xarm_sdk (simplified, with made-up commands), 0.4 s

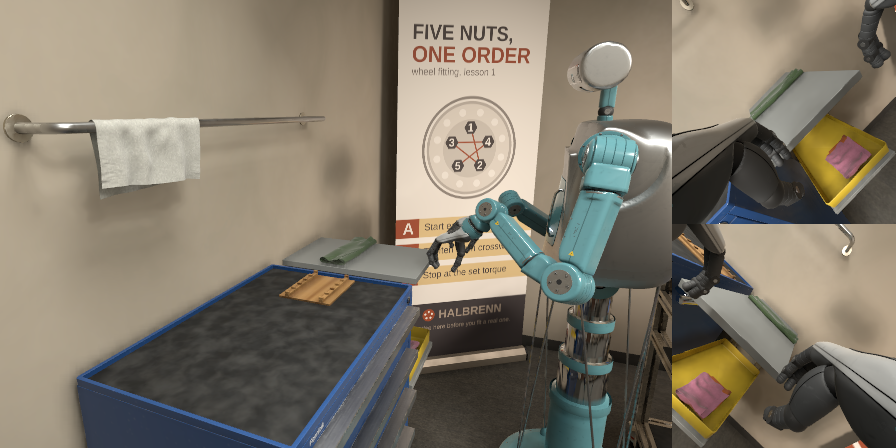R 408 -71 986, 28 2 -96, 96 7 28, 36, tips 15 21 125, 21 72 125, 4 72 125. L 414 143 986, 11 -1 -99, -99 7 -11, 36, tips 15 -21 124, 21 -72 125, 4 -72 125. Base. Camera 182 1427 1439, 41 -88 -24, -91 -42 -1
right.set_servo_cartesian([408.5, -71.4, 986.3, 164.0, -0.2, 94.2])
right.set_gripper_position(316)
right.move_thumb(15.2, 21.2, 124.5)
right.move_index(21.0, 71.8, 125.3)
right.move_middle(4.0, 72.0, 125.4)
left.set_servo_cartesian([414.0, 143.1, 985.7, -173.9, -0.2, -94.3])
left.set_gripper_position(316)
left.move_thumb(15.3, -21.5, 124.4)
left.move_index(21.2, -72.0, 125.0)
left.move_middle(4.1, -72.3, 124.9)
base.move(0.0, 0.0, 0.0)

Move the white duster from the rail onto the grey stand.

right.set_servo_cartesian([408.6, -71.6, 1025.1, 163.9, -0.2, 94.2])
right.set_gripper_position(319)
right.move_thumb(15.1, 20.9, 124.6)
right.move_index(20.9, 72.0, 125.4)
right.move_middle(4.0, 71.0, 125.0)
left.set_servo_cartesian([414.1, 142.9, 1024.8, -173.9, -0.2, -94.3])
left.set_gripper_position(317)
left.move_thumb(15.3, -21.2, 124.4)
left.move_index(21.2, -71.4, 125.3)
left.move_middle(4.1, -72.1, 125.2)
base.move(0.2, 0.2, 0.0)
